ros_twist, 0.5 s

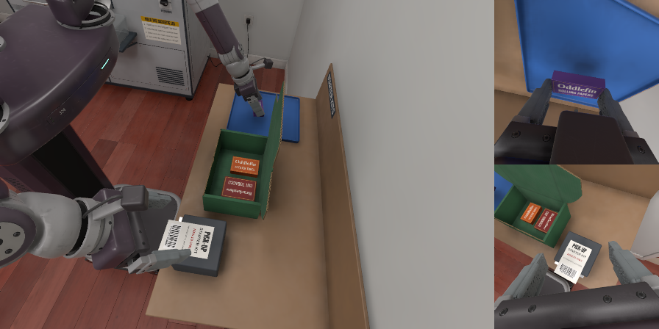R 410 -265 247, 52 38 -76, 58 -81 -1, 94. L 524 293 69, 49 10 -87, -20 98 0, 73. Base. Camera 520 -401 656, 0 58 -81, 98 14 10

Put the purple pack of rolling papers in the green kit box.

right_twist: {linear: {x: -0.001, y: 0.000, z: 0.000}, angular: {x: 0.00, y: 0.00, z: 0.00}}
right_gripper: {position: 0.094}
left_twist: {linear: {x: -0.022, y: -0.137, z: 0.113}, angular: {x: 0.01, y: 0.01, z: -0.08}}
left_gripper: {position: 0.071}
cmd_vel: {linear: {x: 0.000, y: 0.000}, angular: {z: 0.000}}
